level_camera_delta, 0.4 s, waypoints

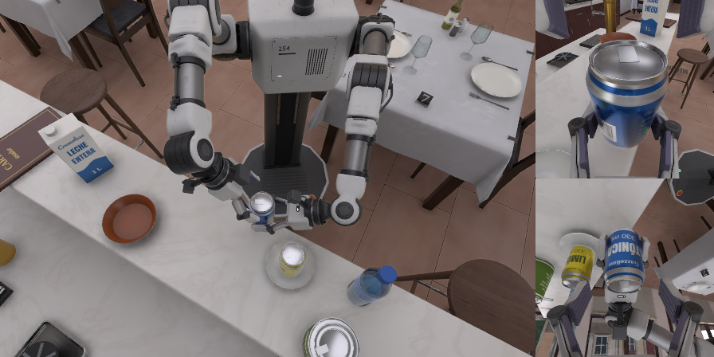R -25 652 312, 50 87 0, -1 0 100, 87. L -16 742 312, -93 35 10, 11 0 99, 59. Camera 818, 1 87 49, 100 -1 0

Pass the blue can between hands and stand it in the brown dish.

R523541501 L500499500500500500490
